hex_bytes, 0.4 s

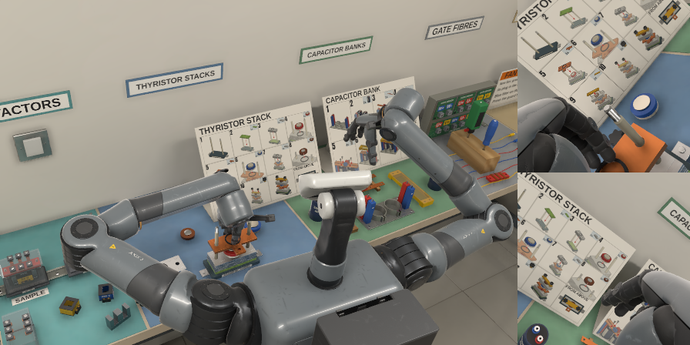R 343 806 1151, 0 100 0, -39 0 92, 96, tips 17 -13 122, 29 106 124, 6 107 125, -18 107 121. L 4 1008 990, 1 100 1, 17 0 -99, 24, tips 14 -29 124, 25 -66 125, 6 -71 125, -13 -42 57. Base. Camera 1126, 4 62 78, 100 -7 0

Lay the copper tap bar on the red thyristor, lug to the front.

8008008008008008000008008008008008008008008008008008008008007FE8ED800800800E907F38438237FF7D580B8007E0806800800800800800800
